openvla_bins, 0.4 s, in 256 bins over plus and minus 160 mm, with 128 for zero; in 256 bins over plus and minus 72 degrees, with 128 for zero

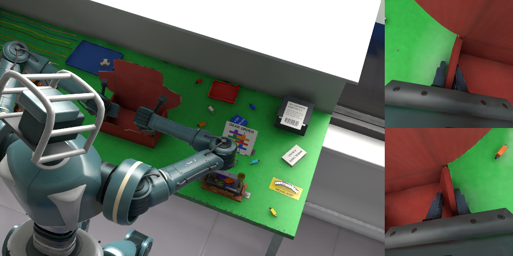R -122 -13 1829, 18 10 98, 93 29 -20, 27. L -313 -66 1876, 6 10 99, 95 31 -9, 15. Base. Camera 1511, 3 -59 -81

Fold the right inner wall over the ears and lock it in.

133 128 125 126 134 128 25 128 128 128 128 128 128 28 128 128 128
